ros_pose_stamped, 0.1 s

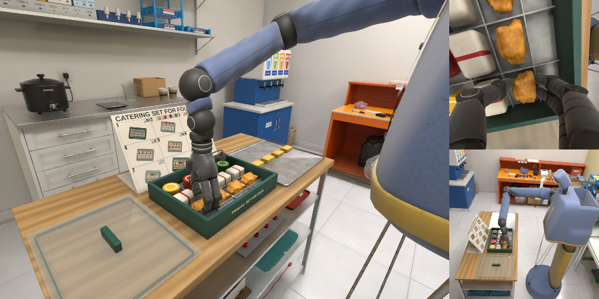R 599 16 45, -2 0 -100, -97 22 2, 41, tips 0 -33 176, 15 29 178, -15 33 178. Base. Camera 132 407 471, 65 -66 -37, -71 -71 3
pose: {position: {x: 0.5992, y: 0.0160, z: 0.0454}, orientation: {x: 0.623, y: -0.782, z: -0.007, w: 0.010}}
gripper: {position: 0.0414}
thumb: {thumb_x: 0.0000, thumb_y: -0.0329, thumb_z: 0.1762}
index: {index_x: 0.0152, index_y: 0.0285, index_z: 0.1778}
middle: {middle_x: -0.0152, middle_y: 0.0335, middle_z: 0.1779}
base: {forward: 0.0000, left: 0.0000, turn_left: 0.000}

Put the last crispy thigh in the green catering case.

pose: {position: {x: 0.5982, y: 0.0161, z: 0.0435}, orientation: {x: 0.623, y: -0.782, z: -0.009, w: 0.007}}
gripper: {position: 0.0409}
thumb: {thumb_x: 0.0000, thumb_y: -0.0339, thumb_z: 0.1762}
index: {index_x: 0.0152, index_y: 0.0295, index_z: 0.1778}
middle: {middle_x: -0.0152, middle_y: 0.0345, middle_z: 0.1779}
